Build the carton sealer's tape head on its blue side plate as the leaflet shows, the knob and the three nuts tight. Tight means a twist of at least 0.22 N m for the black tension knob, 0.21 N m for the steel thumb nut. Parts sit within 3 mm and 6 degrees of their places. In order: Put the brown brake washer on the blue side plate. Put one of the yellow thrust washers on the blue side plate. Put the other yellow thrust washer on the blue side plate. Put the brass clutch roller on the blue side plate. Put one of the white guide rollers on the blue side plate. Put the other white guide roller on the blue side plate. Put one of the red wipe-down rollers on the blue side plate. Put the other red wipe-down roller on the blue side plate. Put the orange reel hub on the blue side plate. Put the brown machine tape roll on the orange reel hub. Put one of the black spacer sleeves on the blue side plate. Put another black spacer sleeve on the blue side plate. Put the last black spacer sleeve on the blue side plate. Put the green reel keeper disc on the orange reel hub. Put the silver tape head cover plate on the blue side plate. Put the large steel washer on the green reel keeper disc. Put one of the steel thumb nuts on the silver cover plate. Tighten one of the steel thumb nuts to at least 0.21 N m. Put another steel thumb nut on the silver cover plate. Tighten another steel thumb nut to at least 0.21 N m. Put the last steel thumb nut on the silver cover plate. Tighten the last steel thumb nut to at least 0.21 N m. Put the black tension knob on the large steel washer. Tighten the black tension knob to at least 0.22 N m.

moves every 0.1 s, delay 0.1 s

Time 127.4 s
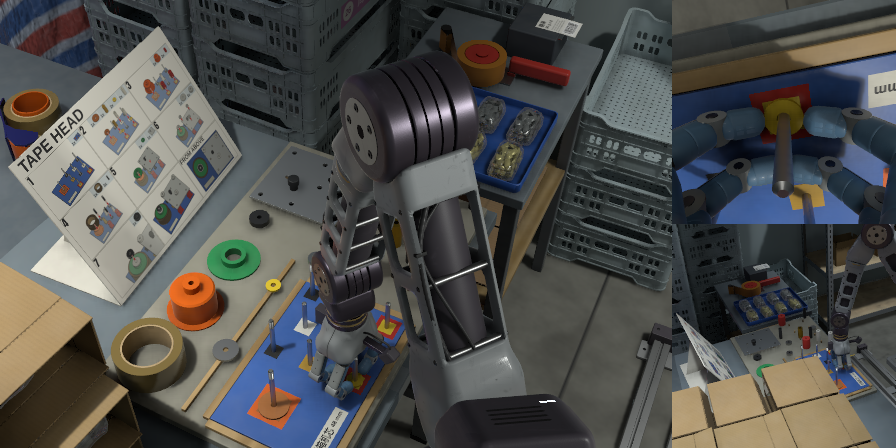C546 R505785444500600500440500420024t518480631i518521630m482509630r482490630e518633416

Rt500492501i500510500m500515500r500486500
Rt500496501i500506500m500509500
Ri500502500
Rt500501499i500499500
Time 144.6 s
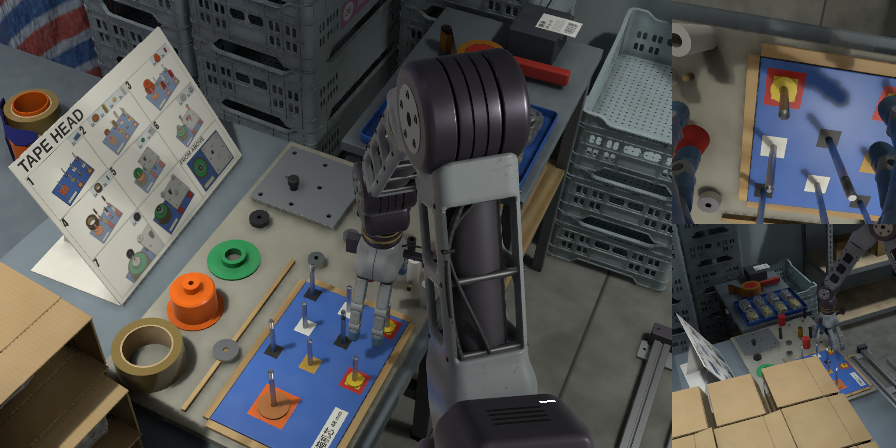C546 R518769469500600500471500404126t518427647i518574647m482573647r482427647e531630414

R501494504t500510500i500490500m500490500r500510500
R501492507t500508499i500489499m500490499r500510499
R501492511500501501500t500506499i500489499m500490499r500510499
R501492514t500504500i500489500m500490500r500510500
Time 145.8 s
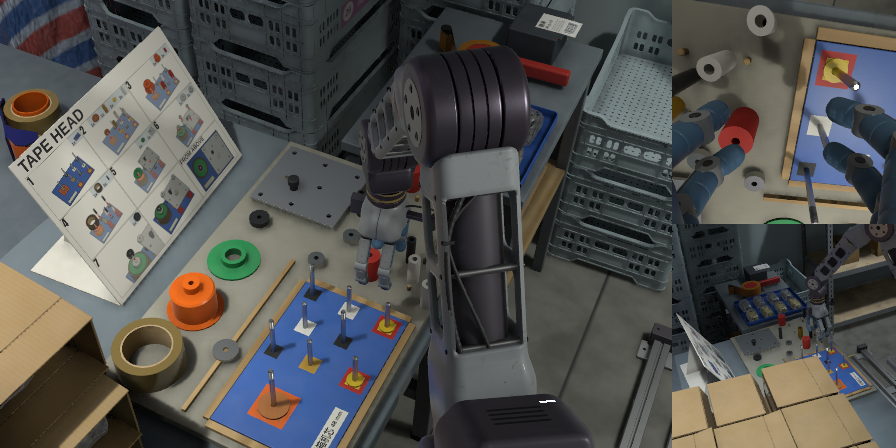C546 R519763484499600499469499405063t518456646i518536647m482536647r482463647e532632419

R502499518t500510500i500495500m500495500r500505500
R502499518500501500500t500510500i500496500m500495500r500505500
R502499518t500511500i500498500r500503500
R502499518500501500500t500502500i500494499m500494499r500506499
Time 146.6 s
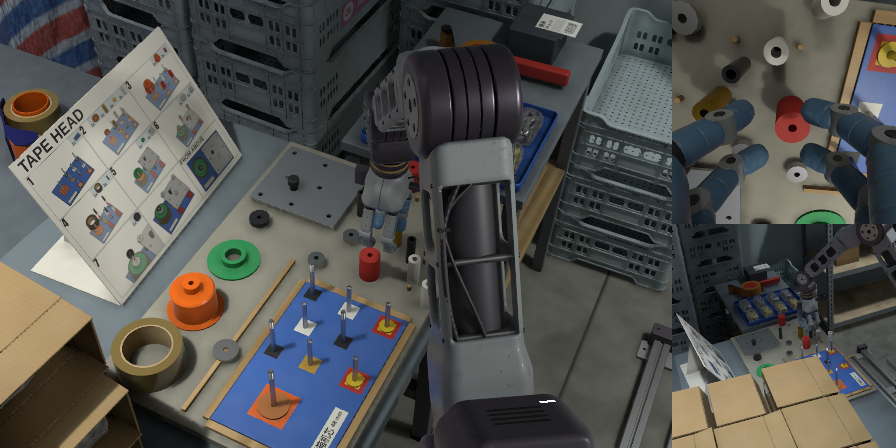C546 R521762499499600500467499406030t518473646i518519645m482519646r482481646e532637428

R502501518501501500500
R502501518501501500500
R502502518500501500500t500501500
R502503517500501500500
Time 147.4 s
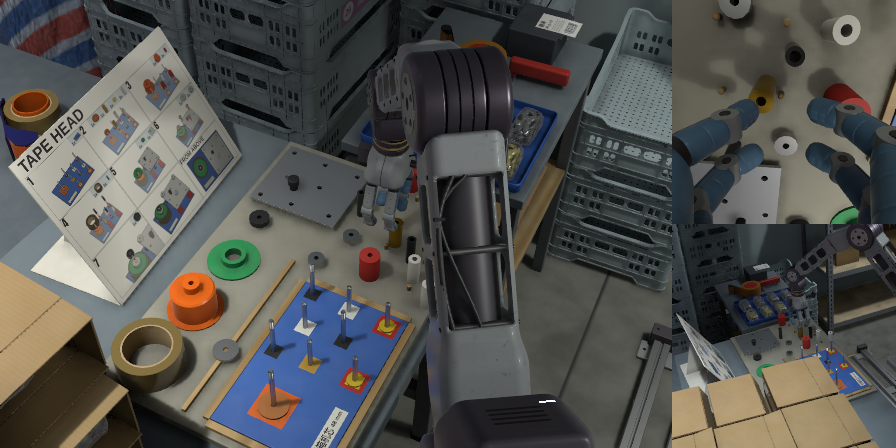C546 R522763513499600500464499407032t518475647i518524646m482524646r482476647e533645437

R501505509
R501505506
R500503502
R499503501
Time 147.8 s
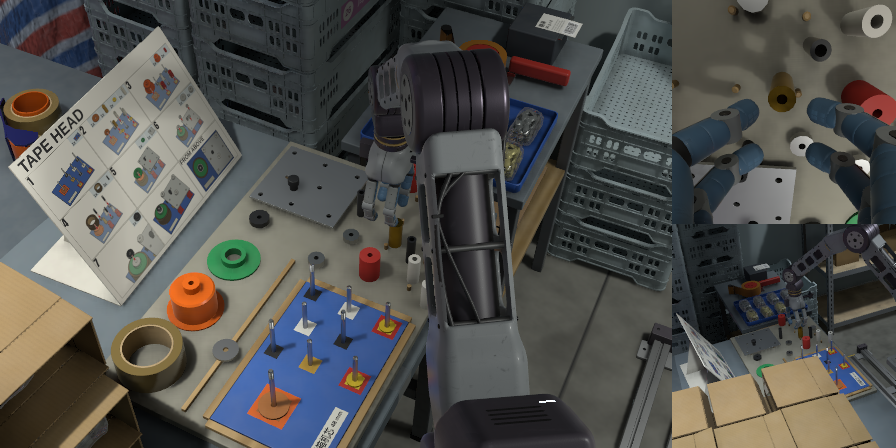C546 R523765517499600499463499407032t518475647i518524646m482524646r482476647e533648441

hold
hold
hold
R500505500
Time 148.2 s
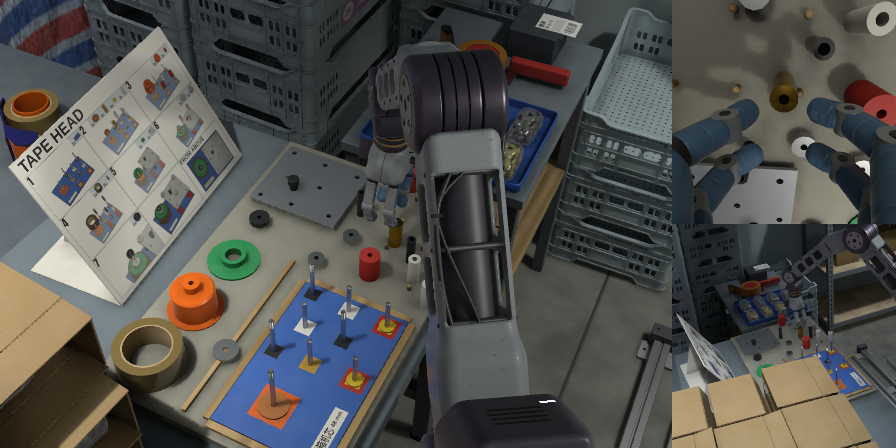C546 R523766518499600500463499407032t518475647i518524646m482524646r482476647e533648441

R500510499501500499500
R500516499
R500518500
R500517500
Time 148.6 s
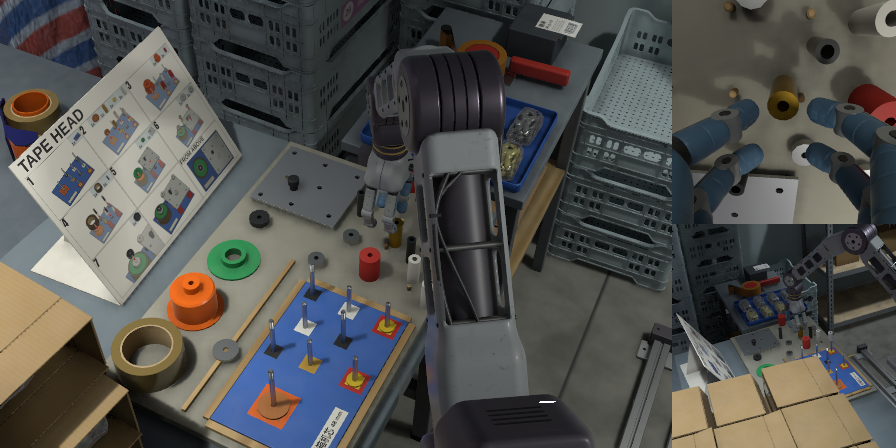C546 R523771517500600500463500407032t518475647i518524646m482524646r482476647e532649442

R500513500
R500509500
R500506501
R500502500
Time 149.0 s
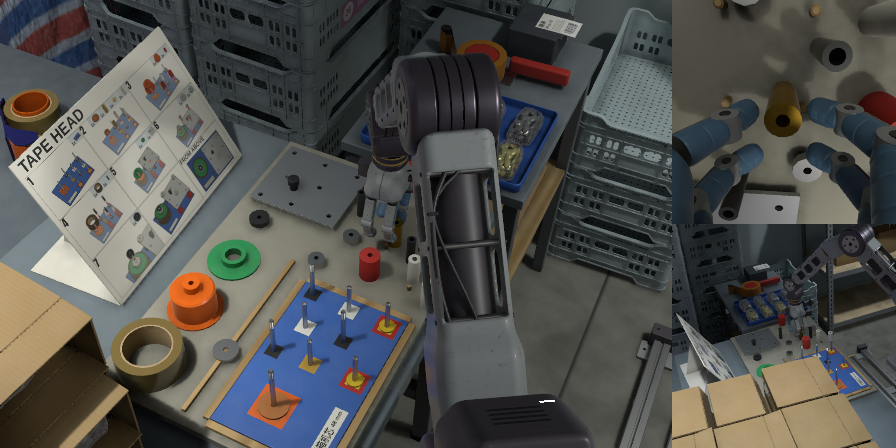C546 R523776517500600500463500407032t518475647i518524646m482524646r482476647e532652445

R500501500
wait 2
Rt500504500i500497500m500497500r500504500
Rt500506500i500496500m500495500r500505500
Rt500506500i500496500r500505500
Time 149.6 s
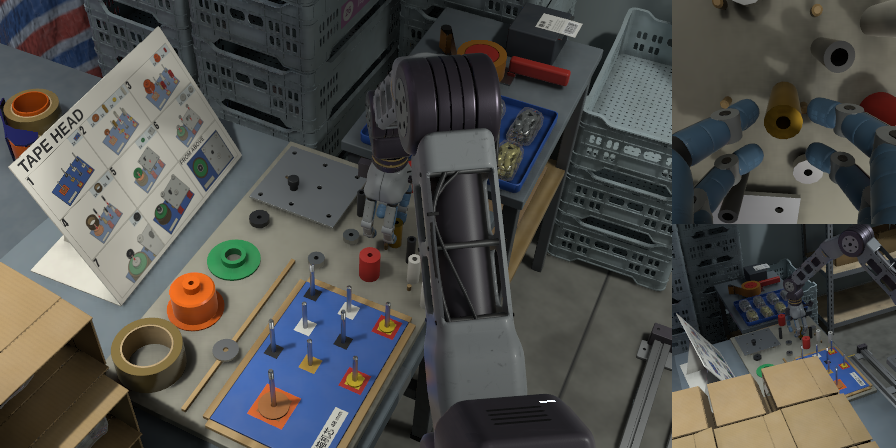C546 R523776517500600500463500407032t518476647i518524646m482524646r482476647e532652445

Rt500506500i500496500m500495500r500505500
Rt500506500i500496500m500495500r500505500
Rt500501500i500496500m500495500r500505500
Ri500501500m500495500r500505500
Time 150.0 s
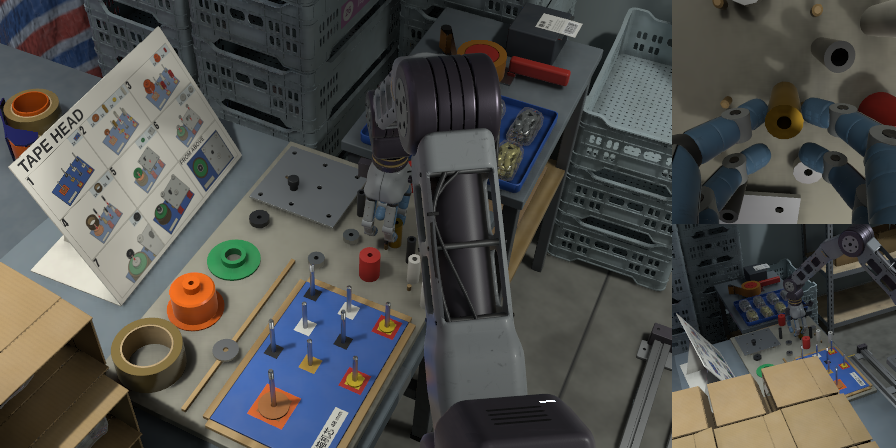C546 R523776517500600500463501407021t518483647i518520647m482518647r482482647e532652445

Rm500495500r500505500
Rm500495500r500505500
Rm500495500r500505500
Rm500495500r500505500
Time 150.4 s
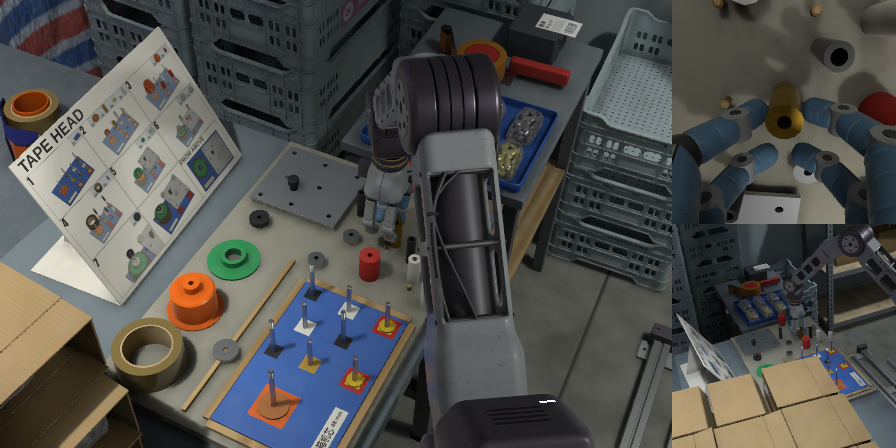C546 R523776517500600500463500407022t518482647i518521647m482512647r482488647e532652445

Rm500495500r500505500
Rm500495500r500505500
Rt500505498i500495499m500496498r500504498
Rt500509497i500489497m500491495r500510495
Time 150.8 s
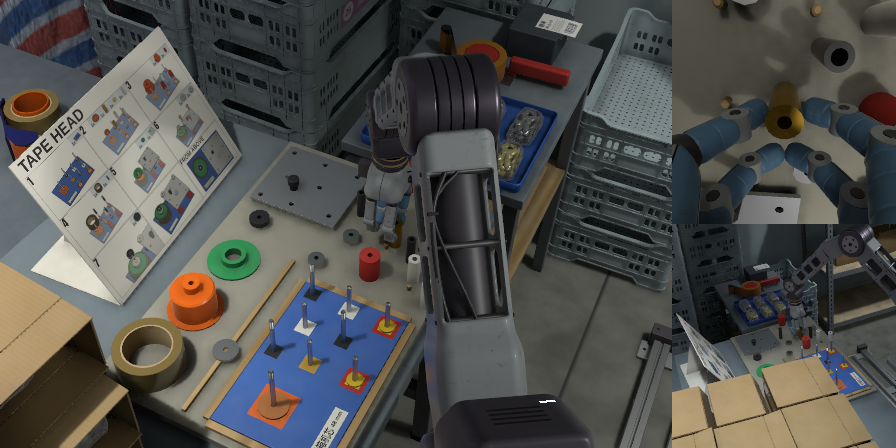C546 R523776517500600500463500407022t518482647i518521647m482507647r482493647e532652445

Rt500510496i500488496m500490494r500511494
Rt500507498i500491497m500493496r500507496
Ri500490497m500492497r500508496
Rt500507498
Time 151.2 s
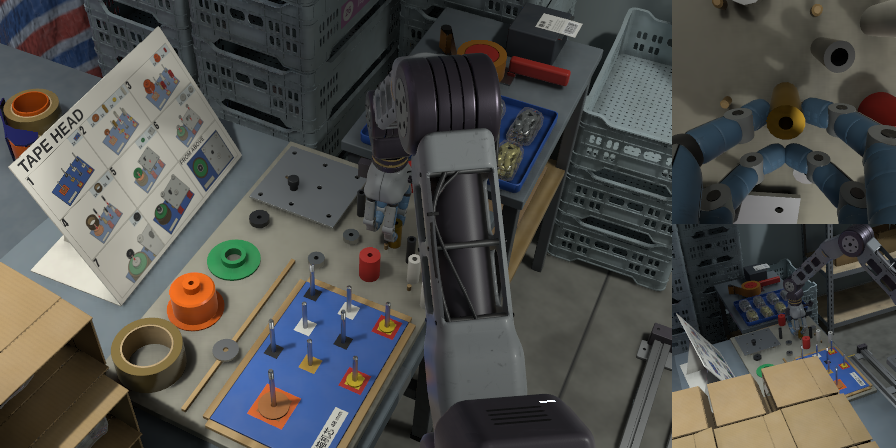C546 R523776517500600500463500407018t518485646i518519646m482506646r482495646e532652445

Rm500491496r500509496
Rt500508497
R500497500i500489496
R500491500m500490496r500510496
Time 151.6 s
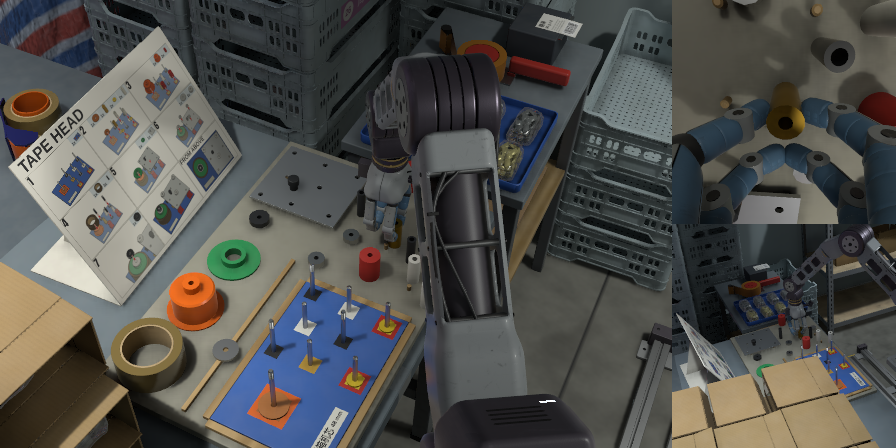C546 R523776517500600500463500407018t518485647i518519646m482506646r482494646e532652445

R499481498i500488496
R496471494t500509497m500490495r500511495
R491466483t500509496i500487495m500489494
R484465470t500510496i500485495m500487494r500513494
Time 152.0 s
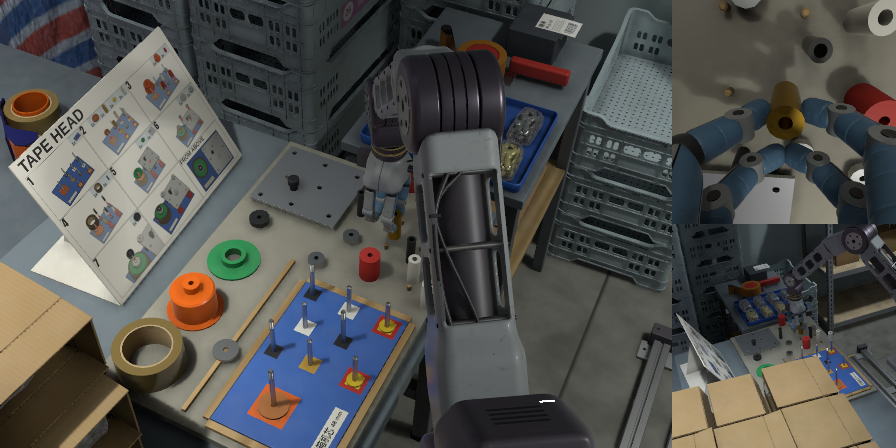C546 R522768516500600501463501407018t518485647i518519646m482506646r482494646e532649442

R478469458t500511495i500483494m500486493r500515492
R474476453499500500500
R473483450
R472487449
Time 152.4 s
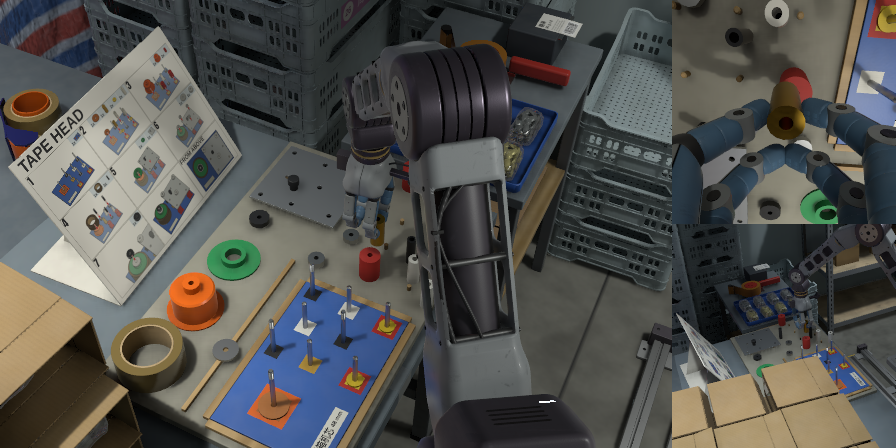C546 R513756499500600501463501407017t518485646i518519646m482506646r482495646e529637427

R472490448
R472493448
R472496448
R472498448
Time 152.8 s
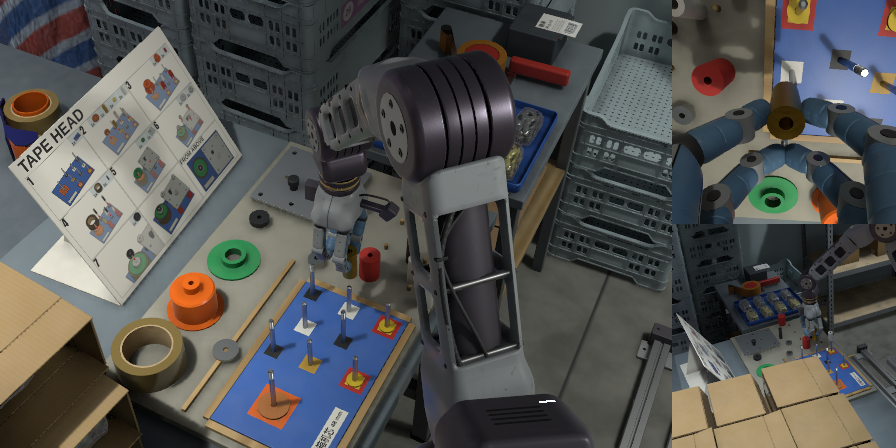C546 R501753477500600501463501407017t518485646i518519646m482506646r482495646e527629411

R474500451
R477502456
R481504464499500501500
R485506474
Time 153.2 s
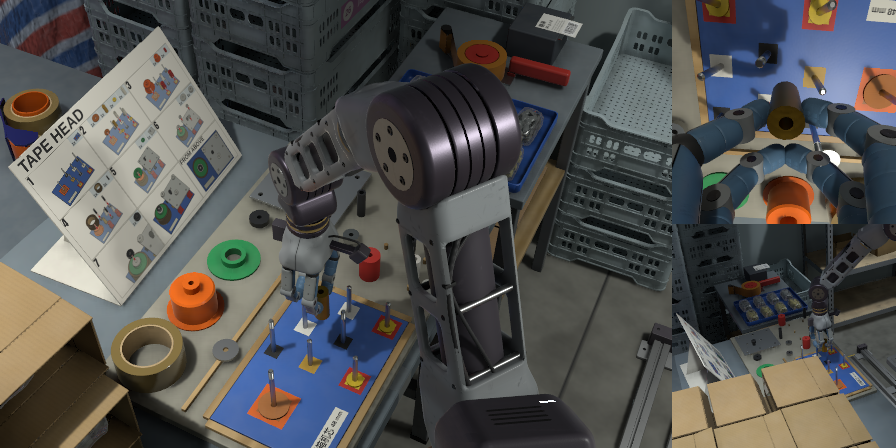C546 R491753458501600501463501407017t518485646i518519646m482506646r482495646e525625399

R490506483
R494506490
R498504495
hold
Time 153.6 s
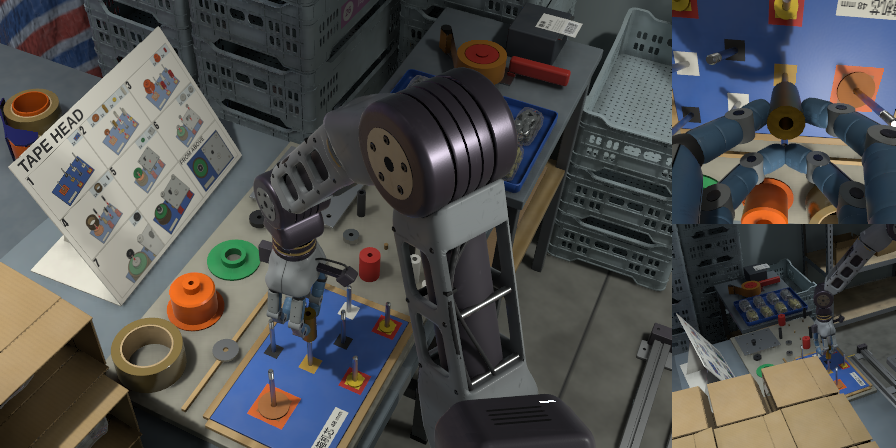C546 R487756451500600500463500407017t518485646i518519646m482506646r482495646e523624396

hold
hold
R500500501
R501503501
R501505501
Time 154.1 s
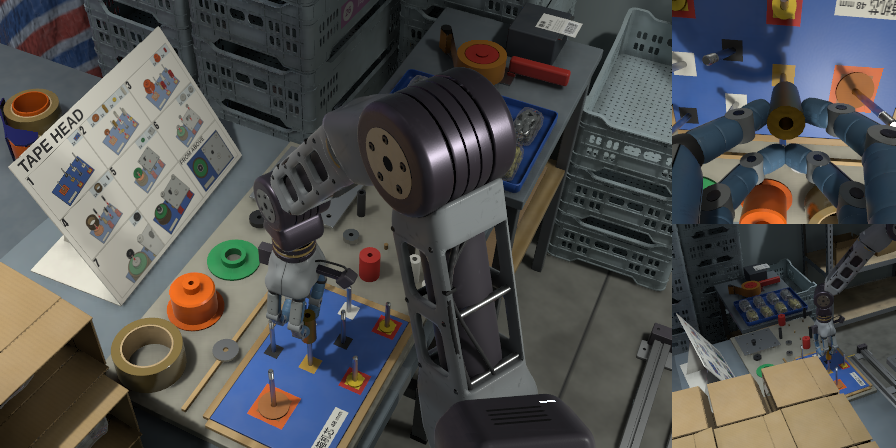C546 R487756451500600500463500407017t518485646i518519646m482506646r482495646e523624397

R501505501
R500505501
R500505500
R500505500
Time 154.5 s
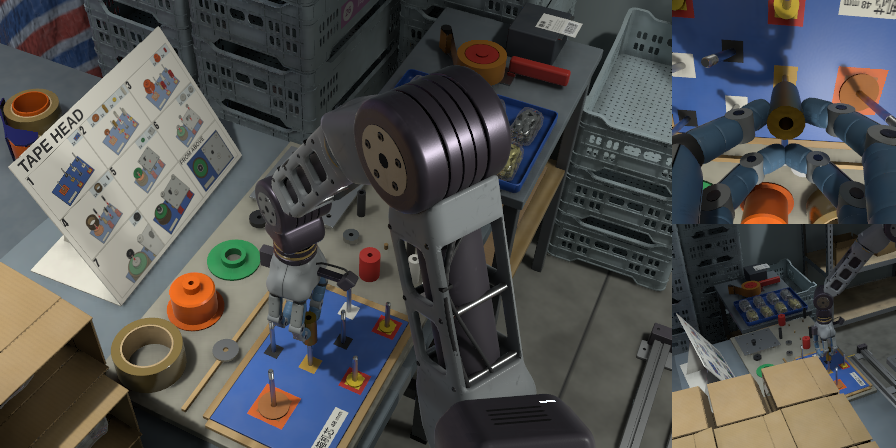C546 R487758452500600500463500407017t518485646i518519646m482506646r482495646e522625398

R500504500
R500504500
hold
hold
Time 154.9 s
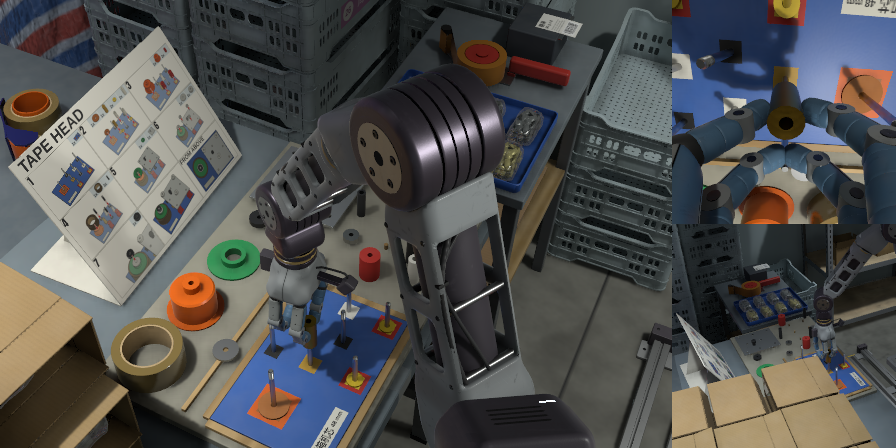C546 R487760452500600500463500407017t518485646i518519646m482506646r482495646e521626400

hold
R500504500
R500509500
R500515500
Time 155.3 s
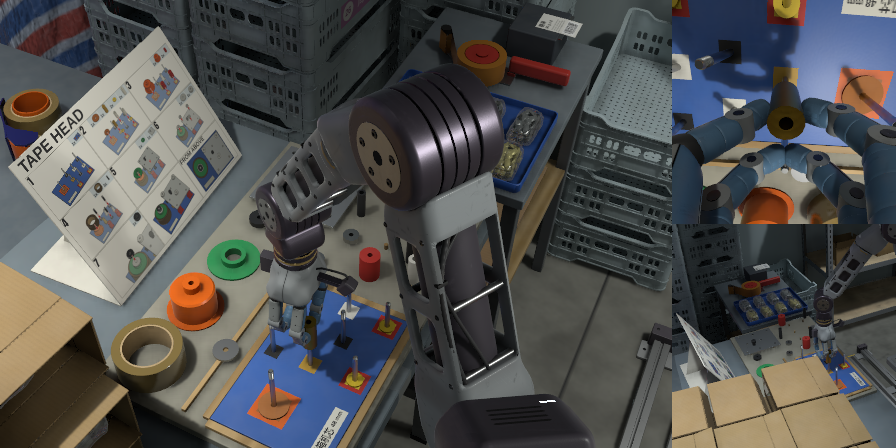C546 R487761451500600500463500407017t518485646i518519646m482506646r482495646e521626400

R500518500
R500520500
R500518500
R500514500
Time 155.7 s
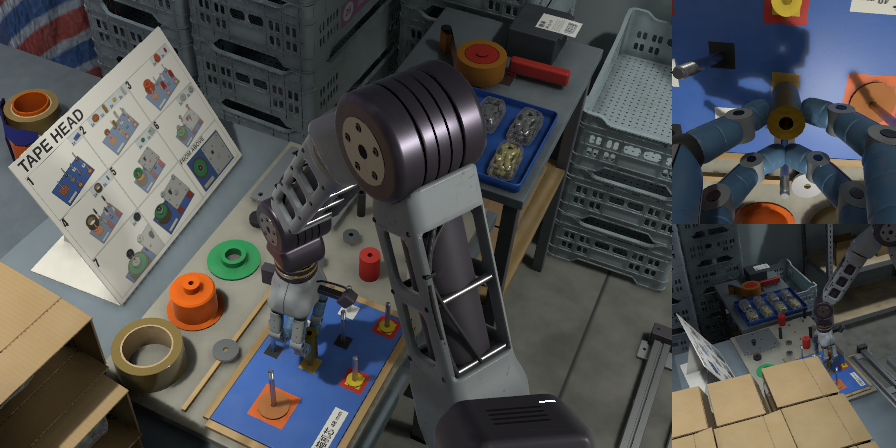C546 R487768451500600500463500407017t518485646i518519646m482506646r482495646e518628405

R500511500
R500508500
R500505500
hold
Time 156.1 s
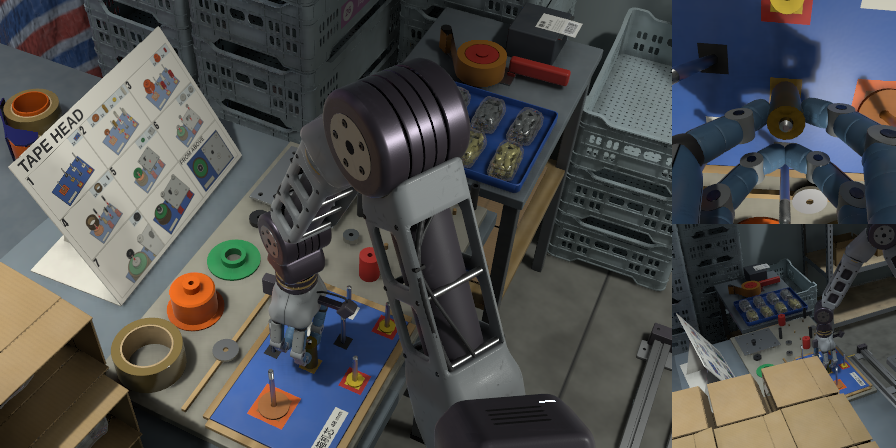C546 R487774451500600500463500407017t518485646i518519646m482506646r482495646e515631409

hold
hold
R500500500t500505498i500491497m500493497r500508497
Rt500501500i500499500m500499500r500501500
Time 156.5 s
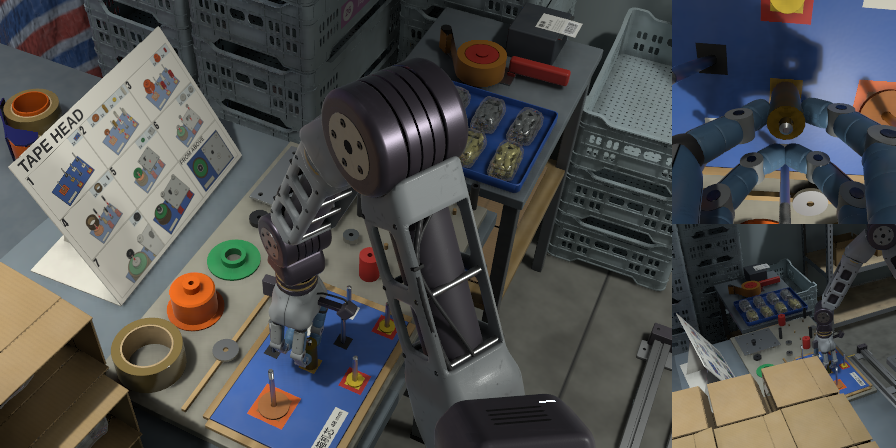C546 R487774451500600500463500407017t518485646i518519646m482506646r482495646e515631409

Rt500499500i500501500m500501500r500499500
hold
Rt500499499i500501499m500501499r500499499
Ri500501500
Rt500495500i500505500m500505500r500495500
Rt500492500i500508500m500512500r500488500
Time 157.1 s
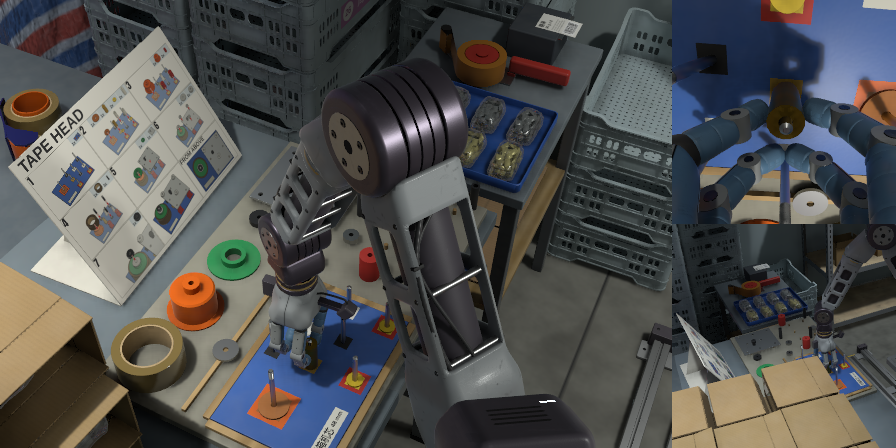C546 R487774451500600500463500407022t518483646i518521646m482508646r482493646e515631409

Ri500506500m500514501r500486501
Rt500497500i500503500
Rt500501500i500499500r500493501
Ri500498500
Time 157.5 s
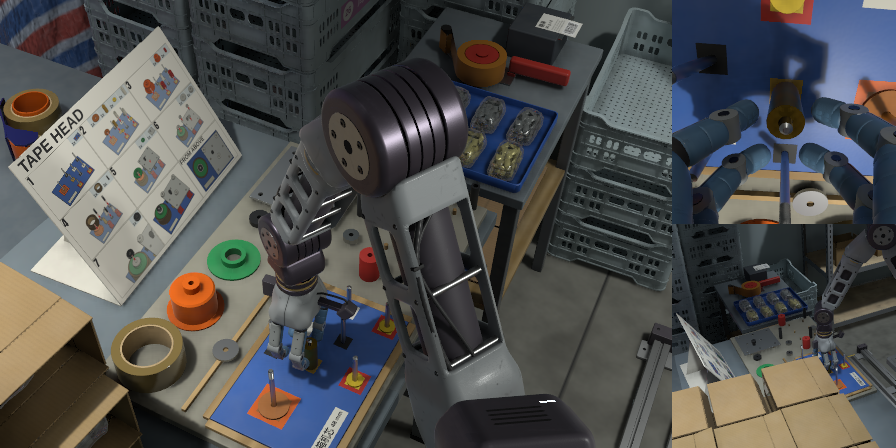C546 R487774451500600500463500407036t518475646i518527646m482520646r482480646e515631409

R500499500i500497500
hold
Ri500498500m500501500
R500499500i500498500
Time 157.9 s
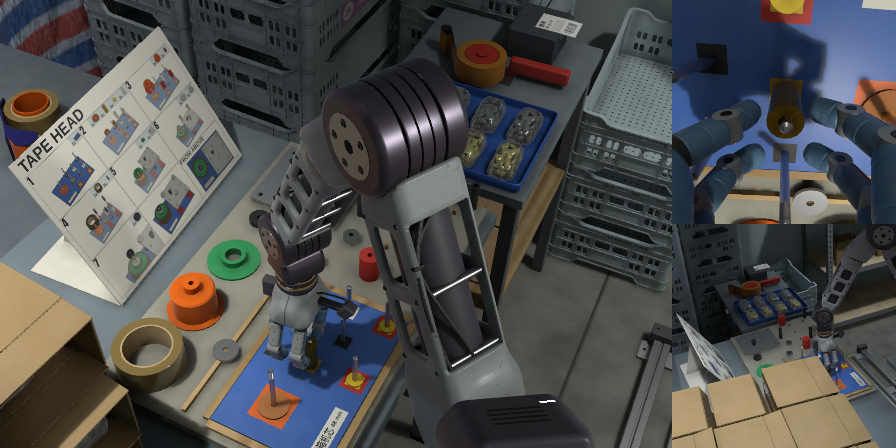C546 R487774451500600500463500407031t518477646i518524646m482522646r482477647e515631409

hold
hold
R500497500
R500493500
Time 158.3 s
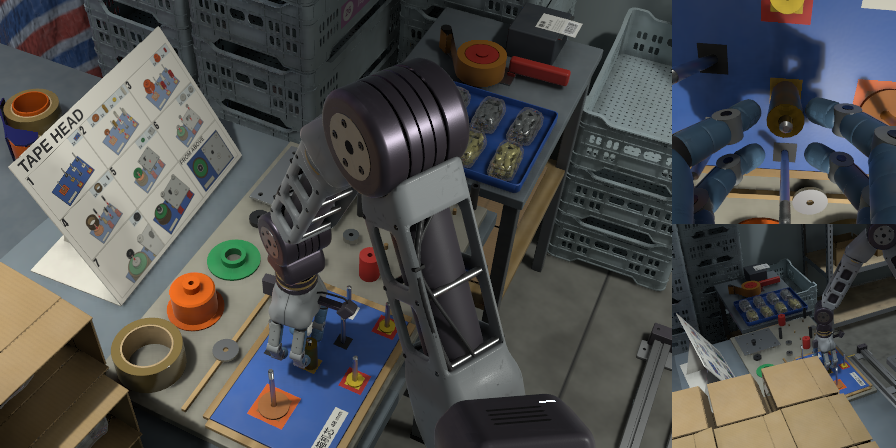C546 R487773451500600500463500407030t518477646i518523646m482523646r482477647e515631409

R500485500
R500475500
R506471503500509500500
R517475508500526500500
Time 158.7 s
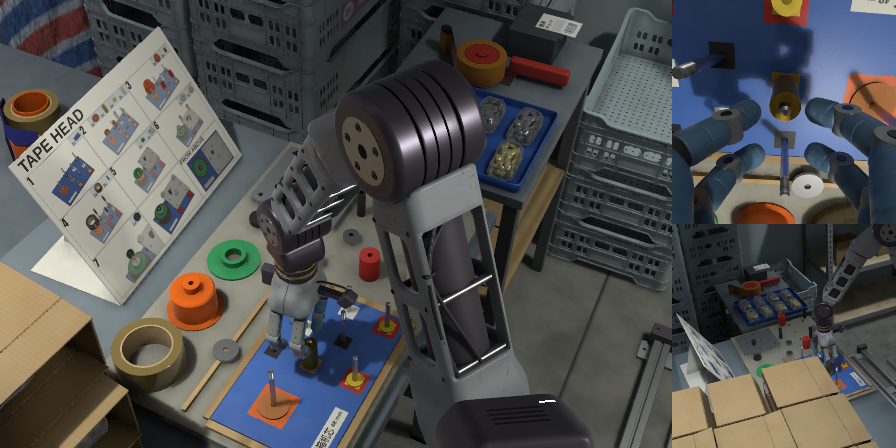C546 R487766452500600500462500407030t518477646i518523646m482523646r482477647e518628405

R525483513500540500500
R528489514499547500500
R529494515499549500500
R530496515500550500500
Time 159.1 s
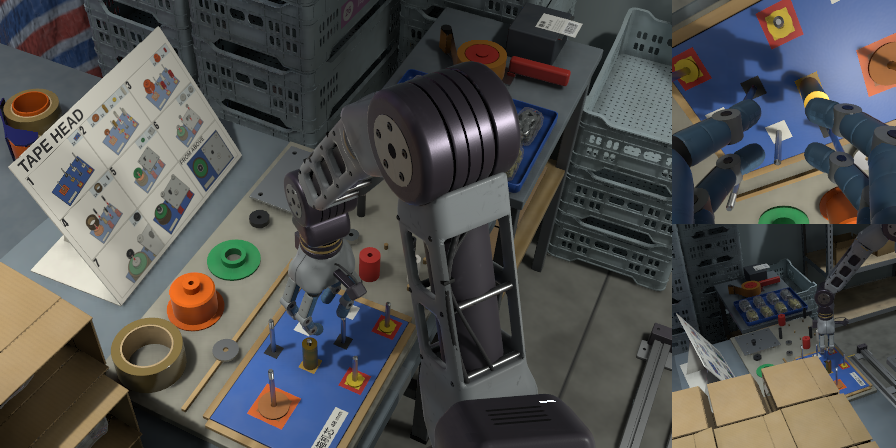C546 R497759456500600500418499443030t518477646i518523646m482523646r482477647e525625401

R530497515500550500500
R530498515500550500500
R531499515500550500500
R531500515500550500500
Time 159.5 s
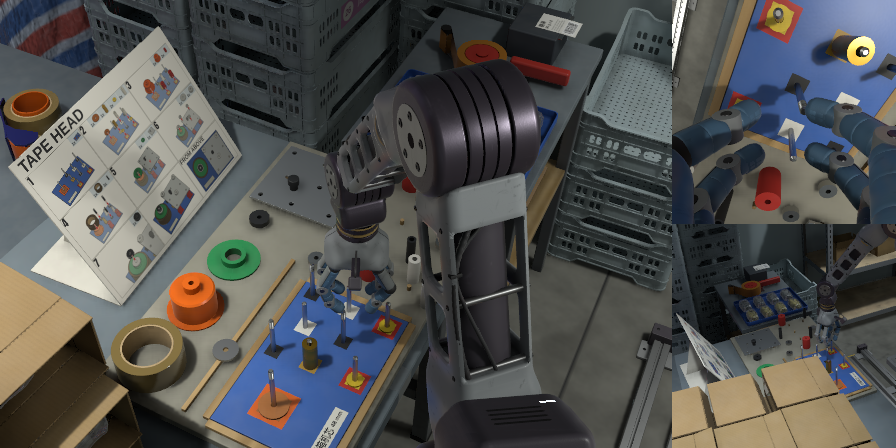C546 R510758463499600500401499511030t518477646i518523646m482523646r482477647e530625402

R530501515500550500500
R530502515500550500500
R530502514500550500500
R530503514499550500500
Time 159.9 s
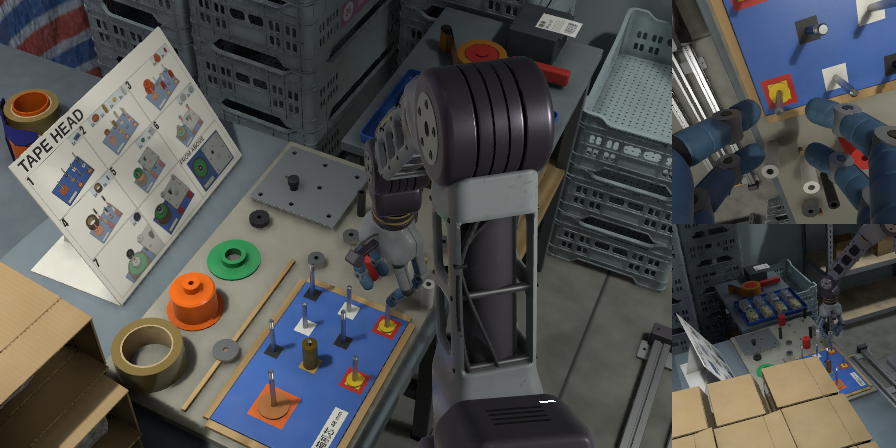C546 R522758469499600500432499574030t518477646i518523646m482523646r482477647e534626405

R529504515500550500500
R529506515500550500500
R527507513500547500500
R524509512500542500500
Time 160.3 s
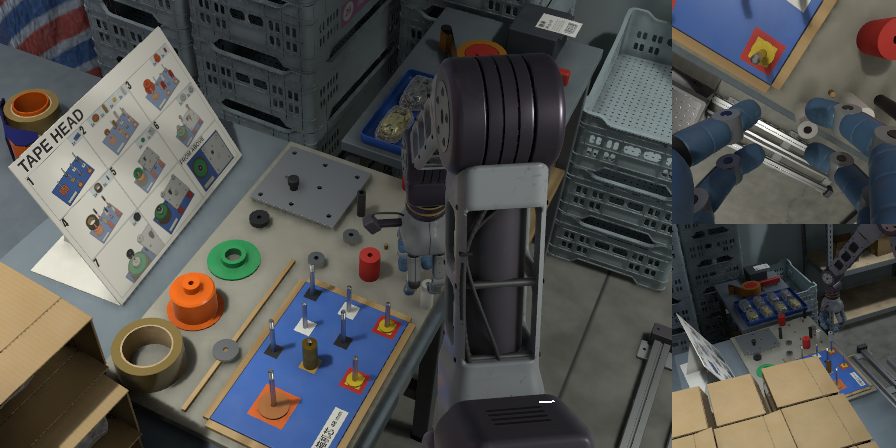C546 R533760474499600500489500599030t518477646i518523646m482523646r482477647e539627410

R519509510500534499500
R514510507500526499500
R509508505500517500500
R505508503500508500500
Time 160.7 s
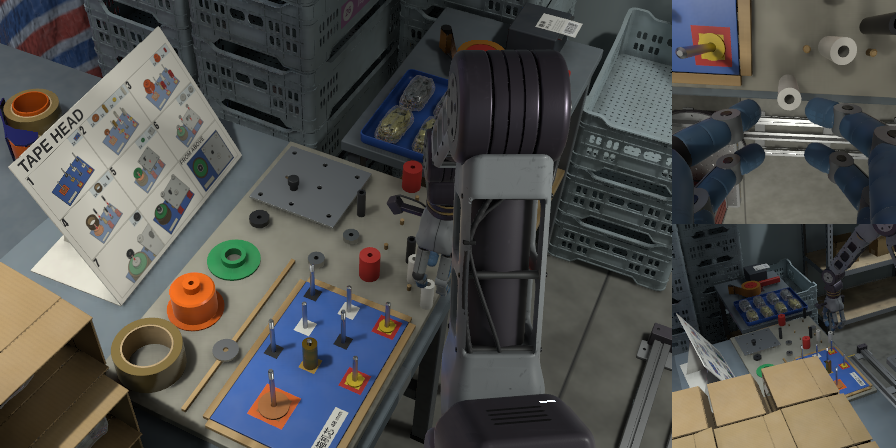C546 R542764478500600500542500591030t518477646i518523646m482523646r482477647e542630416

R502506501
hold
hold
R500500500
hold
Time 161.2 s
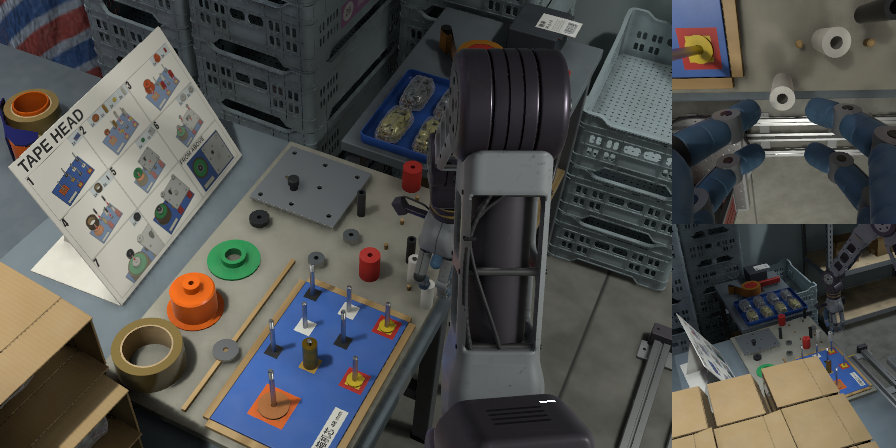C546 R543766479500600500545500589030t518477646i518523646m482523646r482477647e542631418

R500503500
R499507499
R499513499
R499517500
R500518500
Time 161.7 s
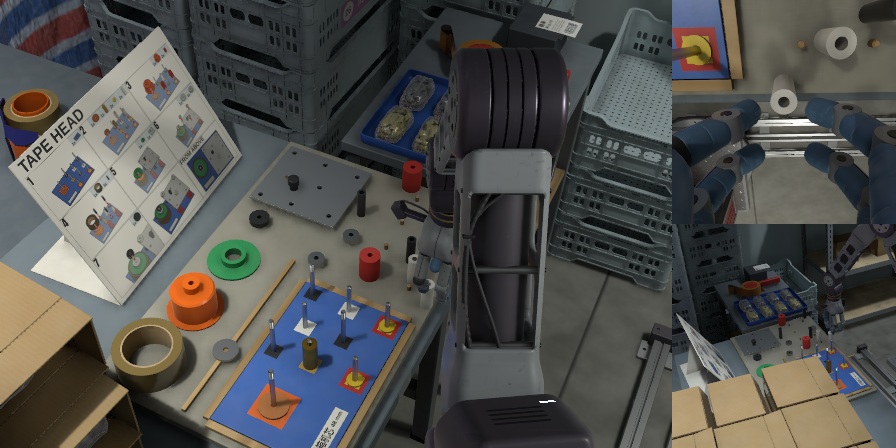C546 R543769479500600500545500589030t518477646i518523646m482523646r482477647e542632420

R500515500
R500510500
R500507500
R500504500
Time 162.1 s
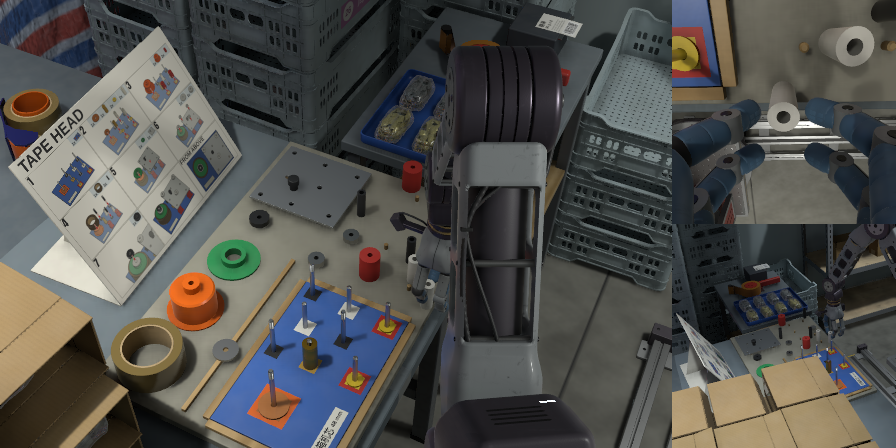C546 R542775479500600500545500589030t518477646i518523646m482523646r482477647e542635424

R500502500
hold
hold
Rt500503500i500497500m500497500r500504500
Rt500504500i500496500m500496500r500506500
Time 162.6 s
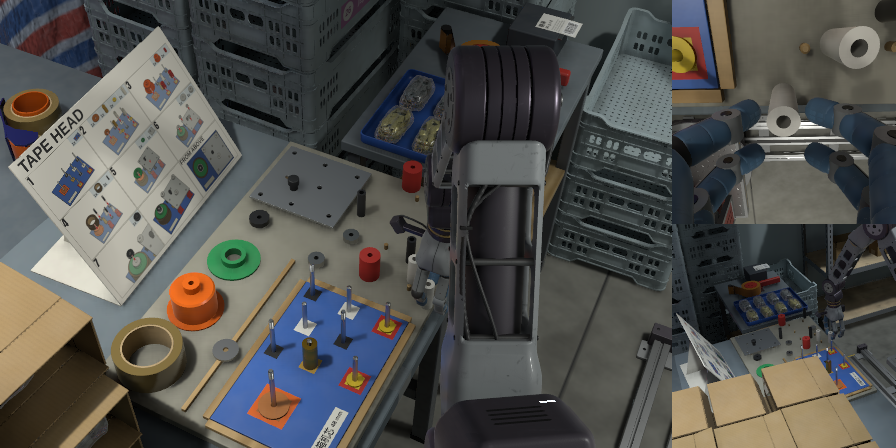C546 R542776479500600500545500589030t518477646i518523646m482523646r482477647e542635425

Rt500504500i500496500m500496500
Rt500504500i500496500m500496500r500506499
Rt500504500i500496500m500496500r500506499
Rt500504500i500496500m500496500r500505500
